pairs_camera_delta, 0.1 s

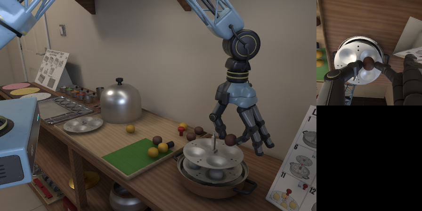R 228 94 768, 1 94 33, 72 22 -66, 30, tips 0 -30 176, 30 106 172, 0 24 178, -30 100 173. Camera 1328, -1 -94 -34

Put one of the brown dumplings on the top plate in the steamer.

position x=+1 y=+2 z=+1 rotation rx=+0.0 ry=+0.0 rz=-0.1 grip=-15 thumb thumb_x=+0 thumb_y=+3 thumb_z=-1 index index_x=+0 index_y=+6 index_z=-4 middle middle_x=+0 middle_y=-6 middle_z=-2 ring ring_x=+0 ring_y=+0 ring_z=+0
